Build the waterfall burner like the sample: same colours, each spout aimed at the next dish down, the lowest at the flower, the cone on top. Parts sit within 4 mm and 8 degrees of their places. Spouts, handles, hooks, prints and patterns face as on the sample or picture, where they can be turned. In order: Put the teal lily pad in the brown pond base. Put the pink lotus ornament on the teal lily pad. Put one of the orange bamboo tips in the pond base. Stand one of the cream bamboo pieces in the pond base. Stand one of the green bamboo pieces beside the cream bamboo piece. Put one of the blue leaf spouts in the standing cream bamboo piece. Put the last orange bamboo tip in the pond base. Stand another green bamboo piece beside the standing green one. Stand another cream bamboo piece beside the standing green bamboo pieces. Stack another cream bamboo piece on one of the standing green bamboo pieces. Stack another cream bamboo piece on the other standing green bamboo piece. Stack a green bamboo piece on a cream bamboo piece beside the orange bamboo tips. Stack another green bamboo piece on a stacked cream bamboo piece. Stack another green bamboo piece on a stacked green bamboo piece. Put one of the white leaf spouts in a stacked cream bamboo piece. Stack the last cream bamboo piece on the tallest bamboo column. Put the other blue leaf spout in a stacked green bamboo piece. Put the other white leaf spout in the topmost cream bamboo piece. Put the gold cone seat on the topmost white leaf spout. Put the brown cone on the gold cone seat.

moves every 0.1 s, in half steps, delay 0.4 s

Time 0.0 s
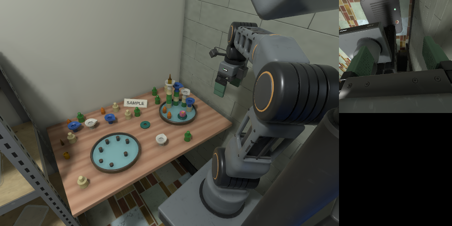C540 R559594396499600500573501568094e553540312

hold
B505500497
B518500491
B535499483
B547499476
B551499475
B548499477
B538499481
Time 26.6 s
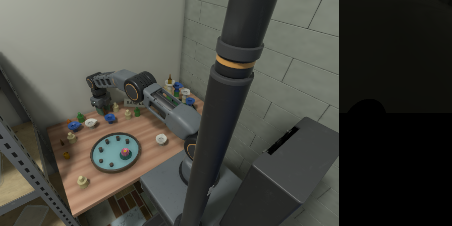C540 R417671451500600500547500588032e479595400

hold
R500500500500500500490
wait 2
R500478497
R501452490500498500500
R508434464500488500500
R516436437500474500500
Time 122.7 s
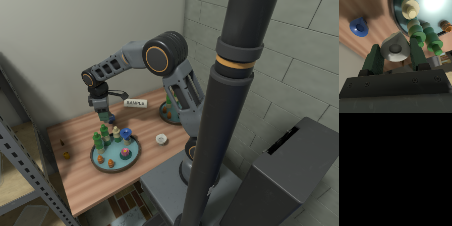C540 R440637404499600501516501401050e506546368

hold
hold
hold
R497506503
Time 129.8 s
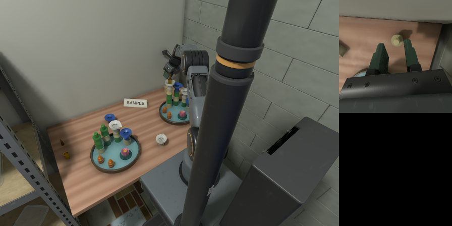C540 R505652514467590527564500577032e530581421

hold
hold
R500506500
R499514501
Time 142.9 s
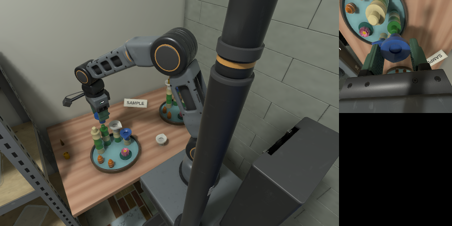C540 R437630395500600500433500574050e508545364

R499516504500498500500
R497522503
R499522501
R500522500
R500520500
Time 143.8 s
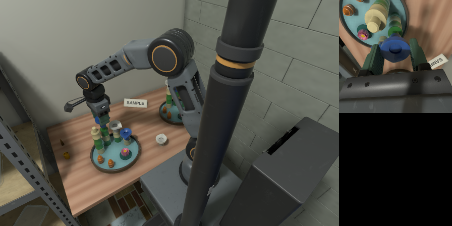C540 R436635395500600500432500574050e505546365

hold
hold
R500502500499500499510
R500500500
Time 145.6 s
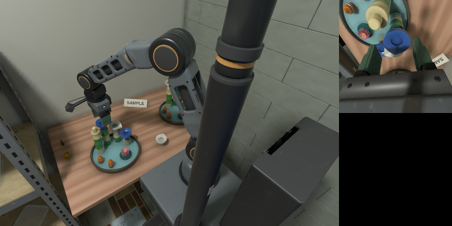C540 R440633395499600500432500573066e511543363

R598530504490480505500
R599530502490478505500
R599532502490478505500
R597534502490478505500
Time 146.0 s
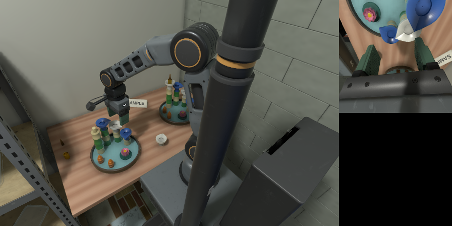C540 R459635396495600495424500565066e524539360

R595542504490480505500
R588550503490482505500
R572560503492484503500
R551564502494486500500
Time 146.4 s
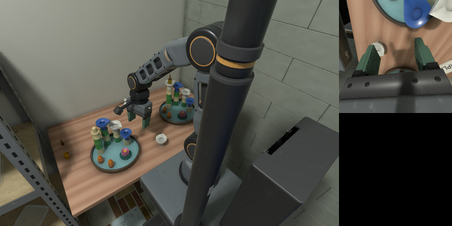C540 R480641397492599487415500553066e531538357

R528558501497492500500
R513544501499496501500
R503522500500498500500
hold
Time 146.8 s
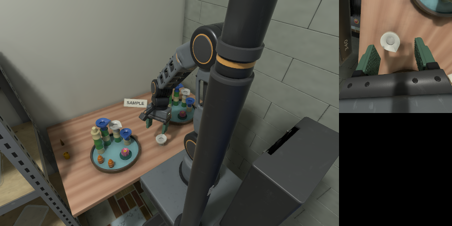C540 R497652397490597479409499542066e530539363

hold
hold
R500508503
R500516503
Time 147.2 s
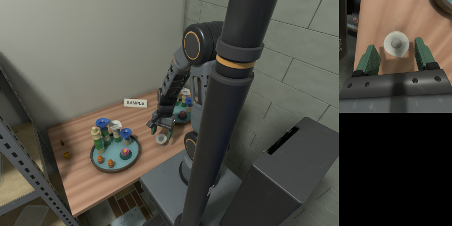C540 R499660397490597478408500539066e527540368

R500526503
R501530501500500500477
R500524500
R500512500
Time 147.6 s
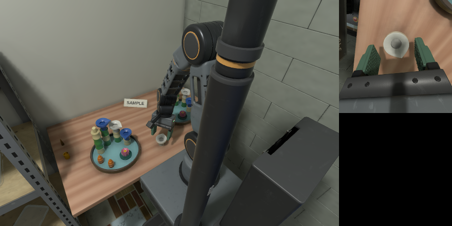C540 R499661397491597478408500539066e526541370

R500504500
hold
hold
hold
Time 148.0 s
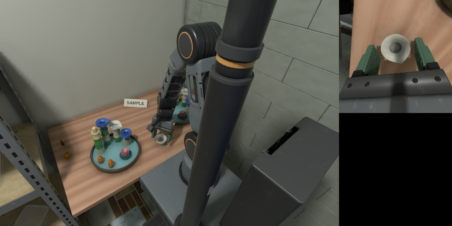C540 R499666398491597478408500539066e524543375

hold
hold
R493482499500500500490
R483460495
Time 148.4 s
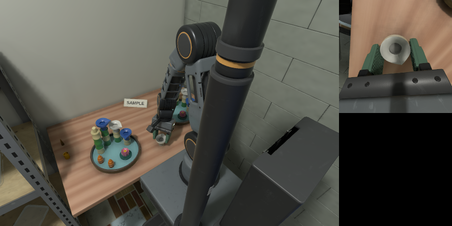C540 R499666398491597478408500539050e524543375

R458446490500502500500
R434440487
R417438485500504500500
R412438481499506501500
R411438480499506501500
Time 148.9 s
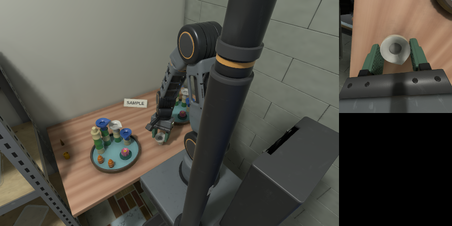C540 R497661397491597478408500539050e526541368

R410440482499506501500
R410442482499506501500
R411442480499506501500
R410440482499506501500
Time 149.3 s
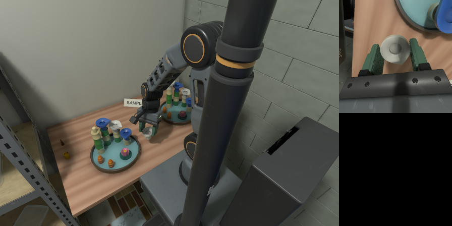C540 R480648394490597479409500542050e526539361

R410440482499506501500
R411442483500506500500
R412444481500506500500
R417452483499506501500
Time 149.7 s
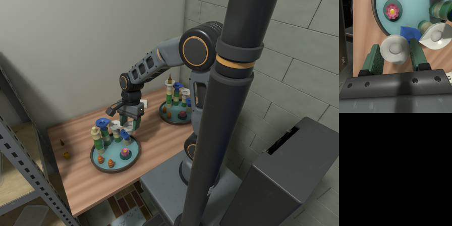C540 R461636389489597479411500546050e523540360

R424464483
R443486489
R461504492500502500500
R484510497
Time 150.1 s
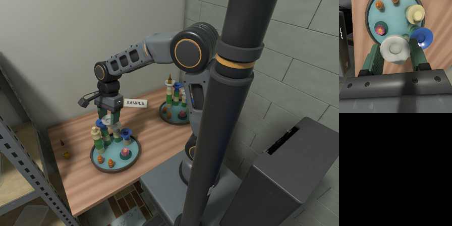C540 R443624385489597479413500549050e517541361

R496504499
hold
hold
R501512501
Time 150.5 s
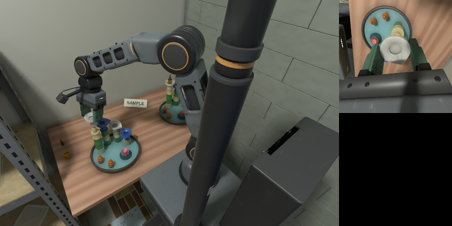C540 R432622383488597479414501551050e511543362

R501524501500502500500
R500528500
R500528500500502500500
R500528500
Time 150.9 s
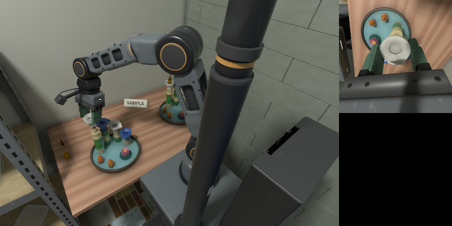C540 R432623383488597479414500551050e511543362

R500526500
R500520500
R501512499
R500506500
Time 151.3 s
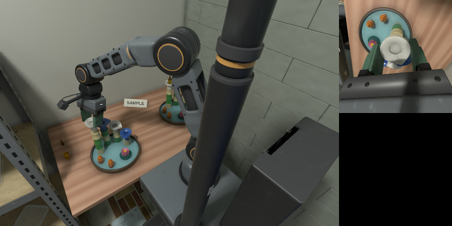C540 R432629383488597479415500552050e509544363

hold
hold
R500502500500500500510
R500498500
hold
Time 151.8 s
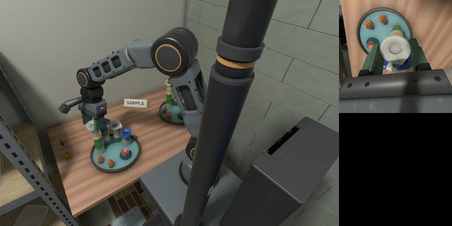C540 R432631383488597479415500552050e508545364

hold
hold
hold
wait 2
R500478500
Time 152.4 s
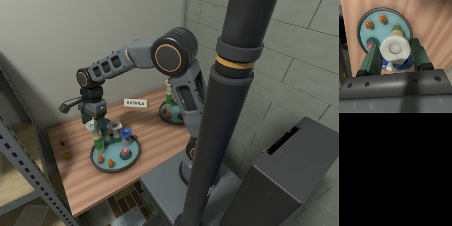C540 R432631383488597479415500552060e508545364

R497456500500500500477
R480442496501502501500
R456448493503504500500
R427480489503508497500
R407514485503512497500
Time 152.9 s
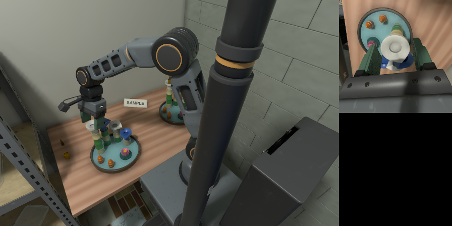C540 R432627383488597479415500552060e509544363

R400542484503514497500
R407556485504516498500
R418572487504516498500
R430586489504516498500
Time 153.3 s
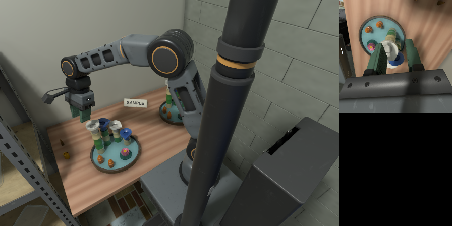C540 R418622381488598482418500557037e501548364

R454598494505516497500
R476606497505516497500
R490606499504514498500
R497598500501512499500
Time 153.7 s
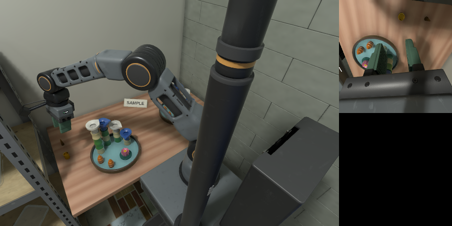C540 R401635378489598486424501565037e485560365

R500574500
R501548501501504501500
R501524501
hold
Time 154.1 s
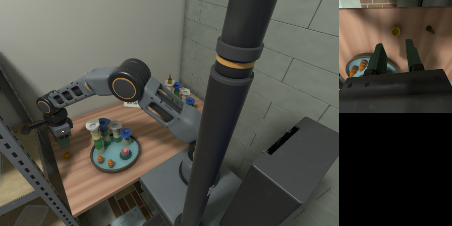C540 R398657377490599490432500573037e476569365

R500500500
hold
hold
hold
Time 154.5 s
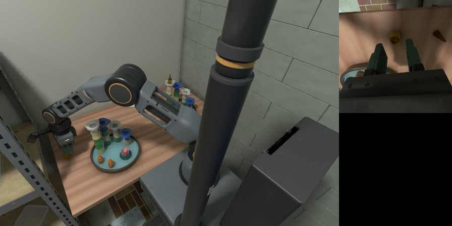C540 R398664377489599491433500574037e474571366

R500508500
R499516499
R499528499
R500532500499500499476
R500526500
R500512500500500500500
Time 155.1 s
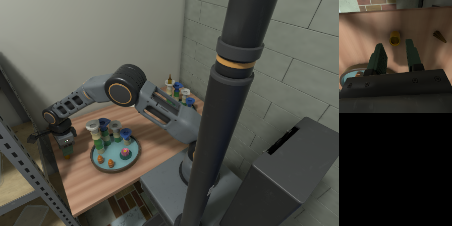C540 R398665377489599491433499574037e474572366

hold
hold
hold
hold
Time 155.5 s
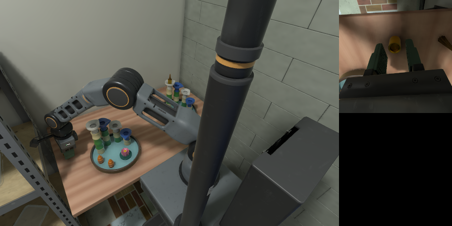C540 R398670377490599490433500574037e472575366

hold
hold
R500478500
R500452500500500500490
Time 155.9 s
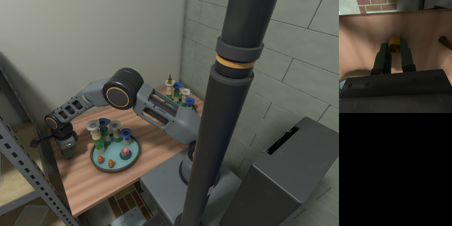C540 R398670377490599490433500574020e472575366

R501420501
R501402501
R500390500500504500500
R501390501500506500500
R507390501500508500500
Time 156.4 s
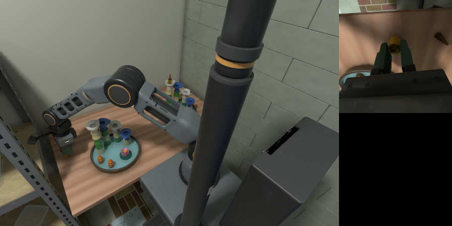C540 R398661377489599490433500574020e475570365

R519392503500510500500
R544404507500512500500
R572424513501512499500
R592452517500510497500
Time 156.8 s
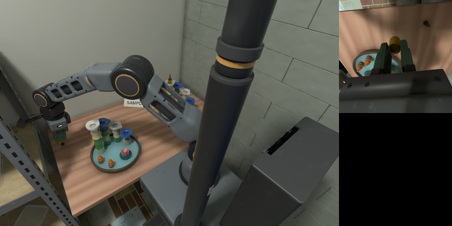C540 R398639377489599491436500576020e482562364

R600472519499510499500
R602484518500508500500
R595490517500506500500
R572498513500504497500
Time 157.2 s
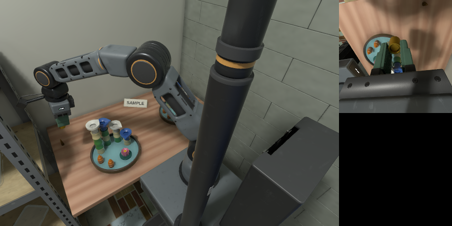C540 R411622380488599492442500581020e496550362

R549504508500502497500
R524504506
hold
hold
